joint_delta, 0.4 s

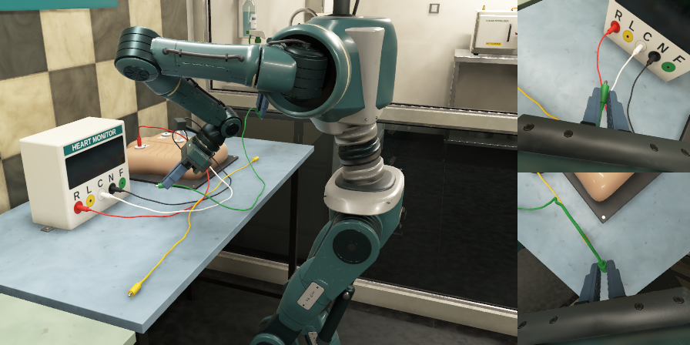R joints 66 90 -73 122 84 -73 -32, 374 -382 164, 20 7 -98, 89 -43 15, 12. L joints 99 24 -134 131 42 -93 -30, 394 189 106, 60 37 -70, 52 -85 0, 11. Torso joints 424. Base. Camera -223 1132 538, 35 -87 -35, -93 -37 1

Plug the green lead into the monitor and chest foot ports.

R513436449445585727589488 L445554558417340659224489 T502
